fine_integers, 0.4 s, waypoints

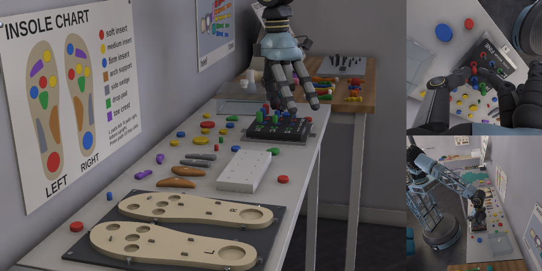R 811 -258 871, -6 3 -100, -88 47 7, 10, tips 0 -18 176, 30 118 162, 0 15 179, -30 117 164. Base. Camera 154 814 1210, 61 -72 -32, -77 -64 -3
81069,-25757,87055,15894,-26662,-878,1003,0,-1794,17605,3034,11846,16226,0,1538,17874,-3034,11682,16380,0,0,0

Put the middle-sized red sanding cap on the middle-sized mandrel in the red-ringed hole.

80984,-25741,86234,15896,-26661,-869,1399,0,-2049,17605,3034,11837,16235,0,1743,17891,-3034,11707,16443,1,0,1
